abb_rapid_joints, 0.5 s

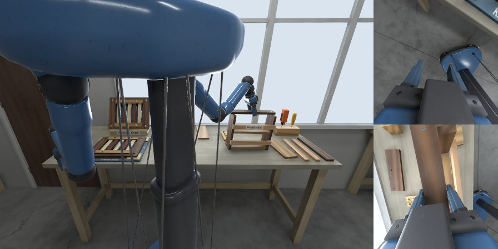R joints 96 40 87 -10 -112 30, -15 -807 270, -19 -24 -95, -75 66 -1, 54. L joints 0 13 98 0 -110 -31, 507 218 83, 0 0 -100, -51 -86 0, 63. Torso joints 750. Base. Camera -484 311 648, 65 -65 -38, -71 -71 0
T_ROB_R: MoveAbsJ [95.6,40.5,86.6,-10.4,-111.7,30.4], vmax, fine, tool0;
T_ROB_R: g_MoveTo 54.3;
T_ROB_L: MoveAbsJ [0.4,12.8,97.8,-0.1,-110.4,-30.9], vmax, fine, tool0;
T_ROB_L: g_MoveTo 62.6;
Set_torso [750.4];
Set_base [0.0,0.0,0.0];

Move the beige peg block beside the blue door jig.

T_ROB_R: MoveAbsJ [97.3,40.5,86.3,-9.8,-111.1,25.8], vmax, fine, tool0;
T_ROB_R: g_MoveTo 44.2;
T_ROB_L: MoveAbsJ [0.6,12.7,97.8,0.0,-110.3,-31.0], vmax, fine, tool0;
Set_base [-0.2,0.1,0.0];
